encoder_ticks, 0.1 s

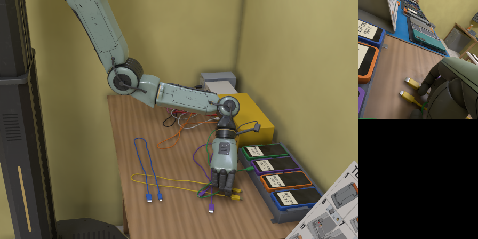R joints 18 17 66 -42 -84 103, 527 -293 0, 7 -11 -99, -41 -91 7, 18, tips 22 29 128, 23 80 131, 8 52 90, -13 48 80. Torso joints 761. Base. Camera 127 -1262 830, 20 85 -49, 98 -20 5
2249,2238,2799,1571,1093,3225,18,22,29,128,23,80,131,8,52,90,-13,48,80,761,0,0,2048

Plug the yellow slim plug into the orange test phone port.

2247,2233,2823,1571,1077,3215,17,23,29,129,23,80,130,8,52,89,-13,48,80,761,0,0,2048
